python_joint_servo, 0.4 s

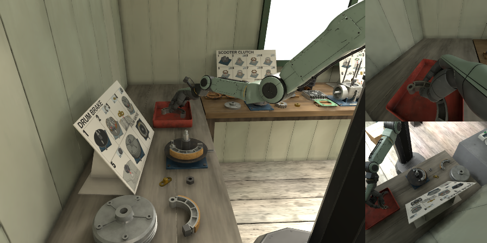R joints 68 33 52 19 -36 33, 460 -678 68, 67 -4 -74, -11 -99 -4, 7, tips 20 37 148, 22 73 150, 8 54 75, -14 51 67. Torso joints 684. Camera 729 441 575, -25 -85 -45, -96 29 0
arm.servo_j([1.178, 0.574, 0.910, 0.338, -0.621, 0.584])
arm.gripper.move(0.007)
arm.move_thumb(0.020, 0.037, 0.148)
arm.move_index(0.022, 0.073, 0.150)
arm.move_middle(0.008, 0.054, 0.075)
arm.move_ring(-0.014, 0.051, 0.067)
torso.move(0.684)

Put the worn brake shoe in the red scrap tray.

arm.servo_j([1.175, 0.634, 0.675, 0.414, -0.452, 0.488])
arm.gripper.move(0.000)
arm.move_thumb(0.024, 0.056, 0.142)
arm.move_index(0.025, 0.054, 0.143)
arm.move_ring(-0.013, 0.050, 0.068)
